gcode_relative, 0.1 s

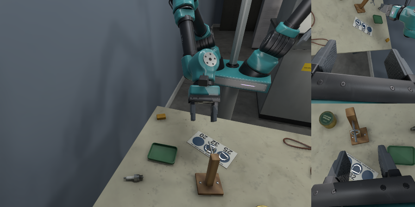R 787 -15 195, 70 25 -67, 37 -93 5, 54. L 473 269 338, 76 -40 -52, -19 -89 41, 94. Camera 1189 54 563, -68 -41 -61, -47 88 -8

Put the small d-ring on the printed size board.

T1 G91 G1 X5.2 Y6.1 Z-8.2 A-0.4 B0.1 C0.8 S54.4
